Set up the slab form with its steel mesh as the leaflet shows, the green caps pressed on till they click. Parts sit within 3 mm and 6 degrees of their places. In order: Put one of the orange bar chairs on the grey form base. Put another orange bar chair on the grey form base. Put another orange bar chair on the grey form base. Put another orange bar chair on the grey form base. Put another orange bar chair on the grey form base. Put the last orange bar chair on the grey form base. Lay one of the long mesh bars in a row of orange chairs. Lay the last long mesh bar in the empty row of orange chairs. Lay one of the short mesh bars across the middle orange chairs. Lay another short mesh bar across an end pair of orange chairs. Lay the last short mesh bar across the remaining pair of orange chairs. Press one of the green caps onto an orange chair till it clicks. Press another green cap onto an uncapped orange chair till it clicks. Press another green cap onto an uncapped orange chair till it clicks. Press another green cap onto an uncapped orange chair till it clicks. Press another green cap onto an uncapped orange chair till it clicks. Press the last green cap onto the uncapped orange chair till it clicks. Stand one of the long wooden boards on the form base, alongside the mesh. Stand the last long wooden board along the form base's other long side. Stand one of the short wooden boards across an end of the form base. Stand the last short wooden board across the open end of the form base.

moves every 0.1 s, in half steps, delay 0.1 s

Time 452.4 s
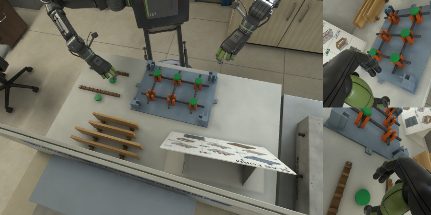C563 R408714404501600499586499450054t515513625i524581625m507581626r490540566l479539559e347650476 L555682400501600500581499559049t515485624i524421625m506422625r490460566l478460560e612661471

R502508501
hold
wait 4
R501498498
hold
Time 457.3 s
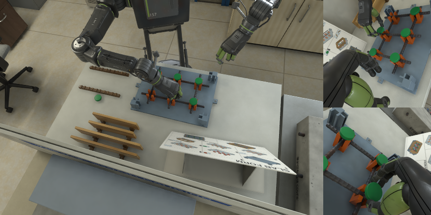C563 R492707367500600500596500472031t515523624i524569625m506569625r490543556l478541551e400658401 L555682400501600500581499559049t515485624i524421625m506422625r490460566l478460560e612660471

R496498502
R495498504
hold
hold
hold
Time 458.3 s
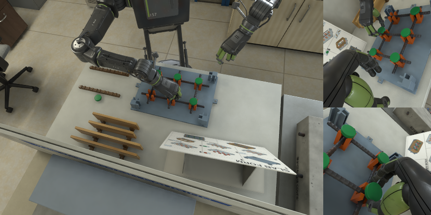C563 R491708367500600500596500472031t515523624i524569625m506569625r490543556l478541551e399659402 L555682400500600500581499559049t515485624i524421625m506422625r490460566l478460560e612660471

R499514502
R499508502
hold
hold
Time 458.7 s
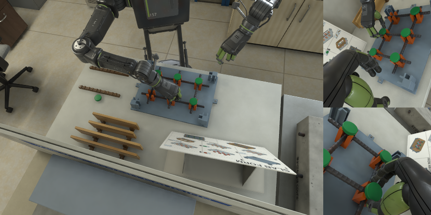C563 R491711367500600500596500472031t515523624i524569625m506569625r490543556l478541551e399661402 L555682400500600500581499559049t515485624i524421625m506422625r490460566l478460560e612660471

Rt500511498i499494499m500494498
R497496500t500504499i500498499m500498499
Rt500499500i500501500m500501500
R496494502t500497500i500503500m500503500
R492480504t500496500i500505500m500505500
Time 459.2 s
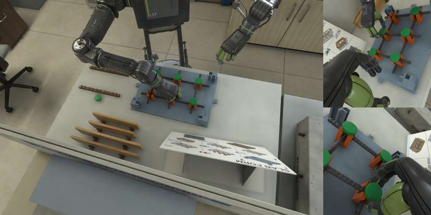C563 R491711367500600500596500472034t515522624i524571625m506570625r490543556l478541551e399661402 L555682400500600500581499559049t515485624i524421625m506422625r490460566l478460560e612660471

R484468505t500492500i500509500m500509500r500498504l500500503
R467478511t500495500i500506500r500499503l500499503
R455496514m500504500r500498507l501498506e461492516
R467514511r500499504l500499503
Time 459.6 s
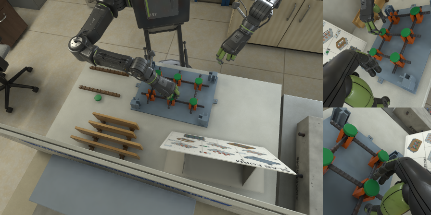C563 R487707368500600500596500472049t515515624i524579625m506579625r490542559l478541554e395659403 L555682400500600500581499559049t515485624i524421625m506422625r490460566l478460560e612660471

R486524505i499500500r500500504l500500503
R498532503500500500500r500500502l500500502
R496540502m501500501r500500502
Rr500500502
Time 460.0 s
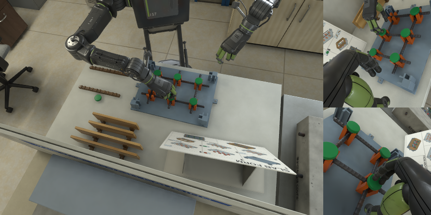C563 R485708369503600498596497472047t515515624i524576624m506577624r490541564l478540558e391659405 L555682400501600500581499559049t515485624i524421625m506422625r490460566l478460560e612660471

R493538503r500500502l501500501
Rm501503501r500499501
Ri500504502m501504502r500499501
R493534503l500499501
R493520503i499505502m501505502
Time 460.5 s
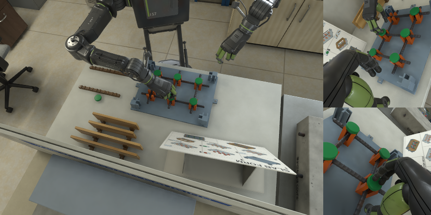C563 R485708369504600498596495472046t515515624i524576624m506576624r490540566l479540559e391660405 L555682400501600500581499559049t515485624i524421625m506422625r490460566l478460560e612661471

R490504503t500497500i499509501m501508502
R480488503504504508500i499509501m501508502
R465472504501510506500
R435468507500512503500i500499500m500501500
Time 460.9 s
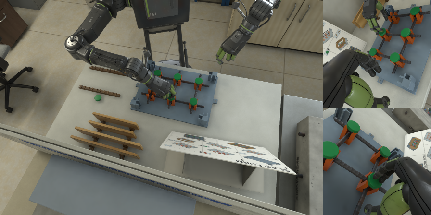C563 R483707369502600500596498471055t515513624i523583626m507583626r490540566l479539560e390659406 L555682400500600501581499559049t515485624i524421625m506422625r490460566l478460560e612661471

R407474512499514502500i501496499m500497499
R395486513500514500500e423488555
R394492510502514501500e428486559
R395496508502514501500m499499499
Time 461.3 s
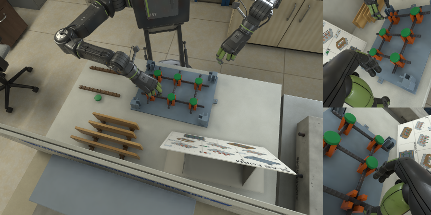C563 R466702371501600499592499462055t515512624i524581625m507583626r490540566l479539560e376656415 L555682400500600500581499559049t515485624i524421625m506422625r490460566l478460560e612660471

R395496508500514500500
R397498509500516500500
R397502509500516500500
R396504511502514501500
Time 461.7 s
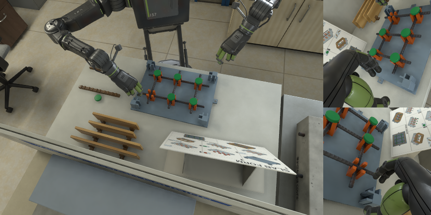C563 R443702372500600499587499452054t515512624i524581625m506581625r490540566l479539560e362655430 L555682400500600501581499559049t515485624i524421625m506422625r490460566l478460560e612661471

R395506508502514501500
R397508509500514500500
R397512509500514500500
R398514508500514500500
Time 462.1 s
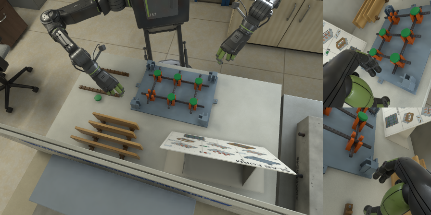C563 R420704374500600500582499442054t515512624i524581625m506581625r490540566l479539560e353655446 L555682400501600501581499559049t515485624i524421625m506422625r490460566l478460560e612661470

R400520509500516500500
R407528509500516500500
R418534507500514500500
R442538505502512501500
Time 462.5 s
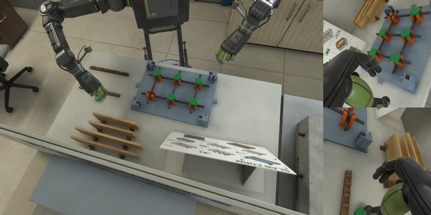C563 R399708376501600499575499434054t515512624i524581625m506581625r490540566l479539560e349654459 L555682400501600500581499559049t515485624i524421625m506422625r490460566l478460560e612661470

R469538505500512503500
R489524502
R499506502500502500500
hold
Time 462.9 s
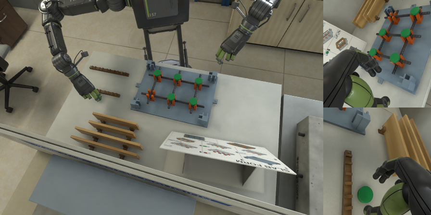C563 R390716377500600500569500428054t515512624i524581625m506581625r490540566l479539560e348653462 L555682400501600500581499559049t515485624i524421625m506422625r490460566l478460560e612661470

hold
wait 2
R502498501
R504498501
hold
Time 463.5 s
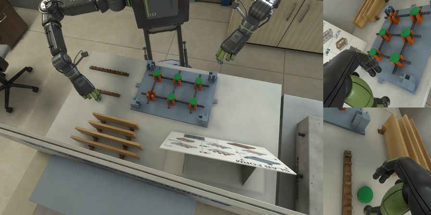C563 R390716377500600500569500428054t515512624i524581625m506581625r490540566l479539560e348653462 L555682400501600500581499559049t515485624i524421625m506422625r490460566l478460560e612661470

hold
hold
R502512501
R502528501
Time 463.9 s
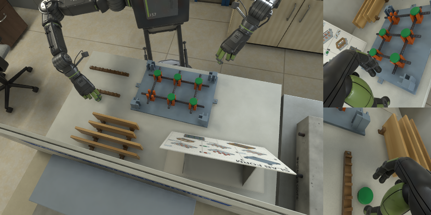C563 R391716377500600500569500428054t515512624i524581625m506581625r490540566l479539560e348653462 L555682400501600500581499559049t515485624i524421625m506422625r490460566l478460560e612661470

R500534500t500505500i500497500m500498500r500500499l500500499
R499532502i500495500m500496500r499500500l501500500
R502524501497500500500t500505500i500495500m500495500r499500500
R502514501t500504500i500495500m500495500r500500501
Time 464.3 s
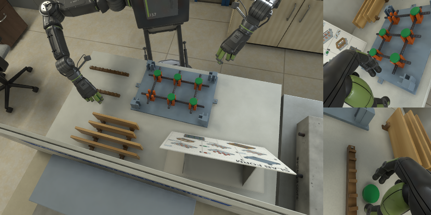C563 R391723377500600500569500428047t515516624i524578625m506579625r490540566l479539560e349654460 L555682400501600500581499559049t515485624i524421625m506422625r490460566l478460560e612661470

R500506503t500504500i500495500m500495500r501500500
R499500502i500495500m500496500
Rt500504500i500495500m500496500
Rt500504500i500495500m500496500
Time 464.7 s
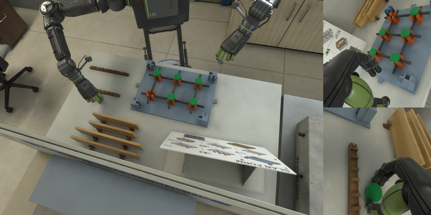C563 R391725377500600499569499428037t515520624i524572625m506573625r490540566l479539560e349654460 L555682400501600500581499559049t515485624i524421625m506422625r490460566l478460560e612661470

Rt500504500i500495500m500496500
Rt500499500i499500500m500496500
R502496501m500495500
R502482501500498500500t501507499i499496499m500499499l500500499
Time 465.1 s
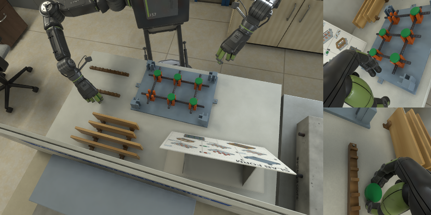C563 R391724377500600499569499428034t515520625i524570626m506569625r490540566l479539560e349654460 L555682400501600500581499559049t515485624i524421625m506422625r490460566l478460560e612661470

R506462499500494500500t501515497i500493498m500497498r500500497l500500498
R523442499500488500500t501513498i500494499m500499499l501500497
R544432500500484500500t501512498i499494499m500496499r500500497
R569434500500482500500t501512498i499493499m500495499r500500497l501500497
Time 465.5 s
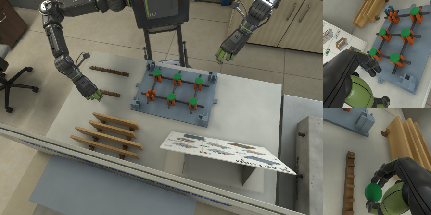C563 R394716376500600499574499432032t515523624i524569625m506569625r491540564l479539557e349654460 L555682400501600500581499559049t515485624i524421625m506422625r490460566l478460560e612661470

R587446499500482500500i499492498
R597458499500484500500t501512497r499500497l500500497e513500448
R602468500500484500500t501513497m500495498r499500497e519498440
R604474499500482500500t502514497l500500498e525500432
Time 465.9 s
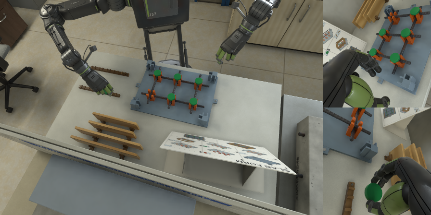C563 R413705376500600499582499442031t515522624i524569625m506569625r490540560l479539554e351654453 L555682400501600500581499559049t515485624i524421625m506422625r490460566l478460560e612660471

R604482499500482500500r500501497l500501498e529502430
R606484497500484500500i499492498m500495498
R604488499500484500500t502515497l500501499
R606494500500482500500m500494498r500501499l500501499
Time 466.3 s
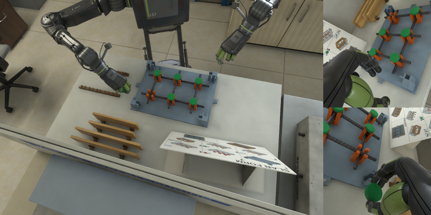C563 R436702375500600499588500453031t515522624i524569625m506569625r490540557l479540552e357654437 L555682400501600501581499559049t515485624i524421625m506422625r490460566l478460560e612661470

R604500499500482497500
R600506498500482497500i499491498r500502499l500501499
R589510500498484499500
R565516503498486499500e546504457
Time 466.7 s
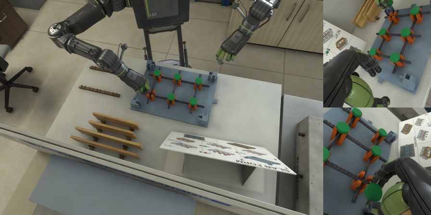C563 R458702374500600499594499465031t515523624i524568625m506569625r490542556l478541551e369656422 L555682400501600501581499559049t515485624i524421625m506422625r490460566l478460560e612661470

R540522502498488499500
R517514500498492499500t502517496l500501500
Ri498490498
hold
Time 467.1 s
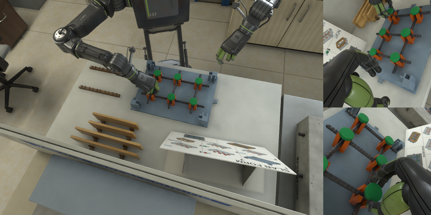C563 R466706374501600499596499472031t515523624i524568625m506569625r490543556l478542551e376657415 L555682400501600500581499559049t515485624i524421625m506422625r490460566l478460560e612660471

Rt503517496
hold
hold
R496498502
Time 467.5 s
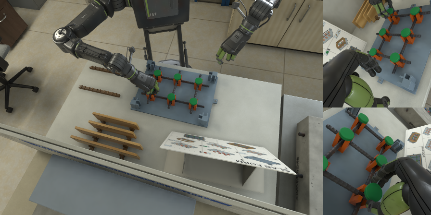C563 R466706374501600499596499472031t515523624i524569626m506569625r490543556l478542551e376658415 L555682400501600500581499559049t515485624i524421625m506422625r490460566l478460560e612660471

hold
R496498502
hold
hold
hold
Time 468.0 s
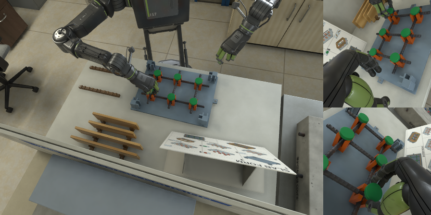C563 R465706374501600499596499472031t516523624i524569626m506569625r490543556l478542551e375658415 L555682400501600500581499559049t515485624i524421625m506422625r490460566l478460560e612660471

R497504500507500497500
R497508500512500497500
R497512500510500497500
R499512502
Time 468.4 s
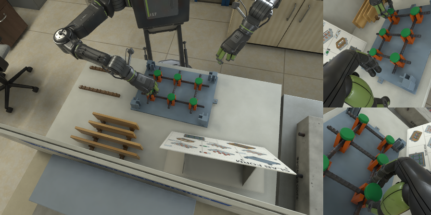C563 R465707374502600504596499472031t516523624i524569626m506569625r490543556l478542551e376659415 L555682400501600500581499559049t515485624i524421625m506422625r490460566l478460560e612660471

R499512502
R499512502
R499510502
hold
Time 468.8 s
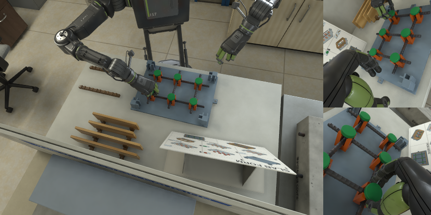C563 R465710374503600505596499472031t516523624i524569626m506569625r490543556l478542551e376660415 L555682400501600500581499559049t515485624i524421625m506422625r490460566l478460560e612660471

hold
R499498502t501513497i499492498m500496499
Rt500504499i500497499m500498499
Rt500499500i500501500m500501500
R496496502t500497500i500503500m500503500
R492482504t500495500i500505500m500505500
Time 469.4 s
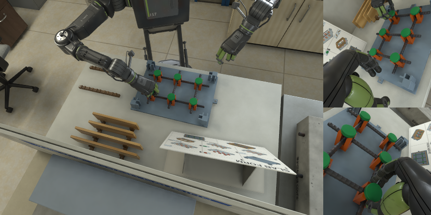C563 R465711374503600505596499472033t515521624i524569626m506569625r490543556l478542551e376660415 L555682400501600501581499559049t515485624i524421625m506422625r490460566l478460560e612660471

R483468507497500500500t500492500i500510500m500509500r500500503l501498503
R466476513493500503500t500495500i500510499m500509500r500499504l500499503
R457496516492500504500t500498500i500504499m500504500r500498507l501498506
R469516512495500504500r500499504l500499504
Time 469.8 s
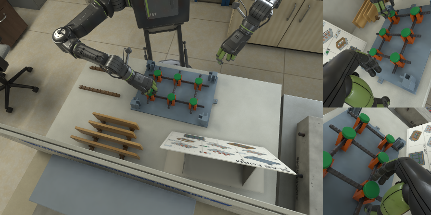C563 R461706375502600502596499472049t515515624i524579626m506578625r490542559l478541553e373658418 L555682400500600501581499559049t515485624i524421625m506422625r490460566l478460560e612660471

R488526506i500498500r499501503
R498532503m500499501r500500502l500500502
R496538502i500499501r500499503
R495538504
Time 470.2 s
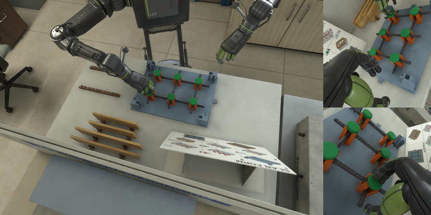C563 R458708376502600498596497472048t515515624i524578624m506577624r490542563l478540557e370659421 L555682400501600500581499559049t515485624i524421625m506422625r490460566l478460560e612660471

Rl501500501
R492538504504500508500i500502502m501503502
Ri500503502m501504502
Rm501504503l500499501
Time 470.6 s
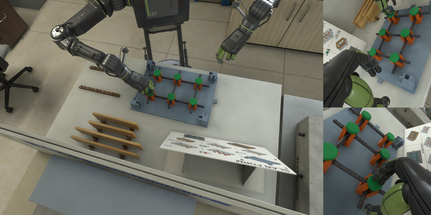C563 R459708376505600498596495472046t515515624i524576624m506576624r490540566l479540559e369660421 L555682400500600500581499559049t515485624i524421625m506422625r490460566l478460560e612660471

R493536503i500504502m501505503
R493520503
R493504503505502511500t500506500i500496501m500496501
R492486497504510508500t500503500i500497500m500498500e505480494
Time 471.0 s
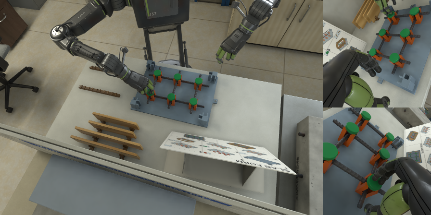C563 R458708376504600498596495472048t515515624i524578626m506578625r490540566l479539560e369660422 L555682400501600500581499559049t515485624i524421625m506422625r490460566l478460560e612660471

R488468489503520507500t500506500i499495499m500495499r500500499l500501499
R480458473500530503500t500511498i499493498m500493498r500500497l501500498
R470462456502536501500t501515497i499492498m500492498l501500497
R462472443502538501500t500503500i500496500m500496500r500500501l500500501
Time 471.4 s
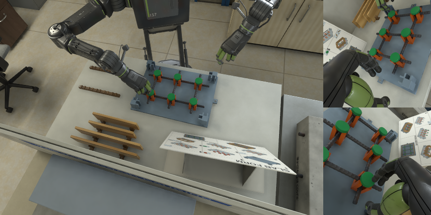C563 R456703373501600499591499459036t515522624i523572625m506573625r490540565l479539559e369656422 L555682400501600501581499559049t515485624i524421625m506422625r490460566l478460560e612661470

R461480437499536502500t500499502i501498501m500497501
R460484436499536502500t499494502i501503501m500502501
R460486436500536500500t500503500i500499500m500498500l501500500
R459488438498536499500t500501500i500499500m500500501
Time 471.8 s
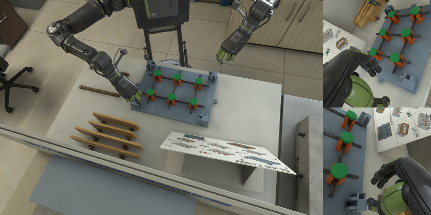C563 R447698360500600500577500436027t515526624i524568625m506568625r490540566l478539559e369654421 L555682400501600500581499559049t515485624i524421625m506422625r490460566l478460560e612661471

R459490438497538500500t500506499i500496500m500497500l500500499
R460492436499538502500t501510498i499494499m500495499r500500497l500500498e511490485
R461494437500536500500t500499500i500499500m500499500r500500501l500500501e516488485
R460496436500536500500r500500501
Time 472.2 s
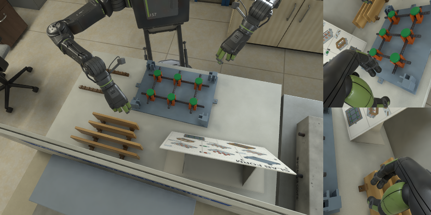C563 R438697346500600500556500417019t515531623i523565625m506566625r490540565l479539558e370653420 L555682400501600500581499559049t515485624i524421625m506422625r490460566l478460560e612661471

R458496435499536502500
R460498436499536502500m500501500
R459498438497536500500i500501500
R459500438497536500500
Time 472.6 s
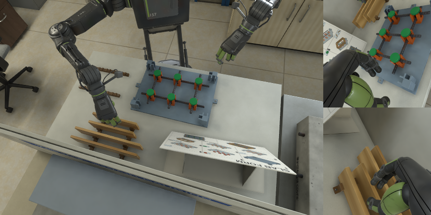C563 R430696332500600500533500405023t515528624i524566625m506566626r490540566l479539560e375652415 L555682400501600500581499559049t515485624i524421625m506422625r490460566l478460560e612661471

R460502436500536500500
R460504436500538500500
R461506437499538502500
R464508444499536502500
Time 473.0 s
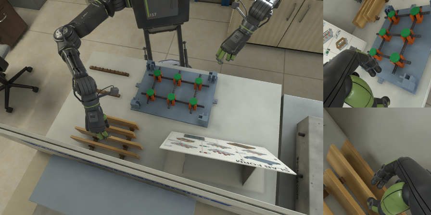C563 R421697318501600500506500400024t515527624i524566625m506566625r490540566l479539560e382652410 L555682400501600500581499559049t515485624i524421625m506422625r490460566l478460560e612661471

R470510453497536500500
R477514466497534500500e541500478
R485518479499528502500e535500483
R491510491499516502500
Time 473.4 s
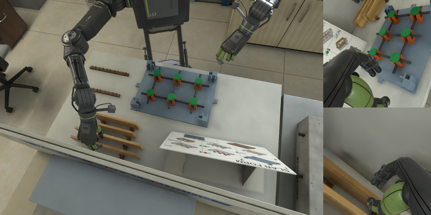C563 R414700308501600500479500402024t515527624i524566625m506566625r490540566l479539560e392652404 L555682400501600500581499559049t515485624i524421625m506422625r490460566l478460560e612660471

hold
R499498502
hold
R500500503
